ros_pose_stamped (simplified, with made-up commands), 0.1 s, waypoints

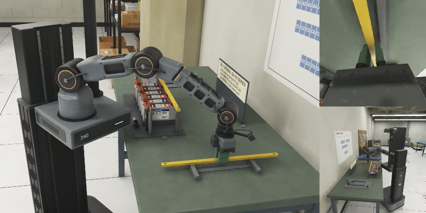R 591 287 34, 0 -1 -100, 83 -55 0, 15. Base. Camera 1154 -657 739, -62 66 -42, 71 70 4
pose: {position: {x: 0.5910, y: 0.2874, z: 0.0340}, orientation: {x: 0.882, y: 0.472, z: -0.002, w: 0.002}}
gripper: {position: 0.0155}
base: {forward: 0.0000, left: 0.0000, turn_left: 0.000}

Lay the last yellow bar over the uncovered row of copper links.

pose: {position: {x: 0.5910, y: 0.2875, z: 0.0359}, orientation: {x: 0.880, y: 0.475, z: -0.004, w: 0.003}}
gripper: {position: 0.0002}
base: {forward: 0.0002, left: 0.0000, turn_left: -0.001}
